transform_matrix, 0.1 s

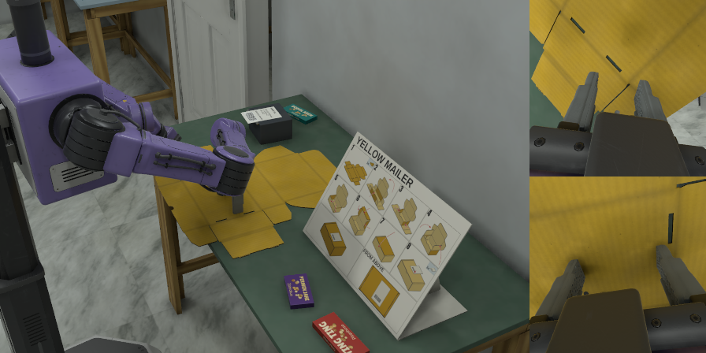R 477 -26 17, 0 0 -100, -13 -99 0, 86. L 410 146 60, 47 -4 -88, -83 -36 -42, 45. Base. Camera -231 -1333 1091, 44 70 -56, 84 -54 -1
right matrix: 0.991 -0.135 -0.004 0.477 -0.135 -0.991 -0.003 -0.026 -0.003 0.004 -1.000 0.017; gripper: 0.086
left matrix: 0.300 -0.832 0.466 0.410 -0.934 -0.356 -0.035 0.146 0.196 -0.425 -0.884 0.060; gripper: 0.045
base: 0.000 0.000 0.000

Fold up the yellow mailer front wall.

right matrix: 0.991 -0.134 -0.002 0.477 -0.134 -0.991 -0.002 -0.025 -0.002 0.002 -1.000 0.010
left matrix: 0.006 -0.873 0.487 0.356 -0.998 -0.036 -0.053 0.119 0.064 -0.486 -0.872 0.064
